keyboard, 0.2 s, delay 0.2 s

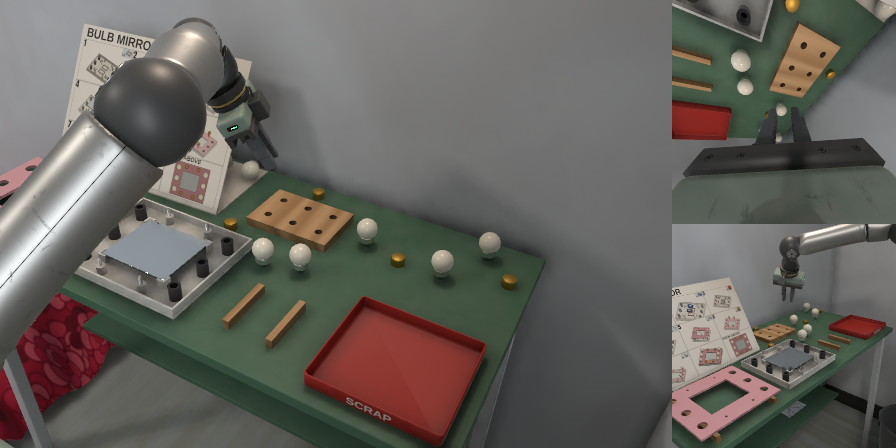R -94 517 911, 45 89 12, -2 -13 99, 20. Base. Camera 702, 2 58 81, 100 -3 0

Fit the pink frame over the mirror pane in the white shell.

> a37 f16 s5 j3
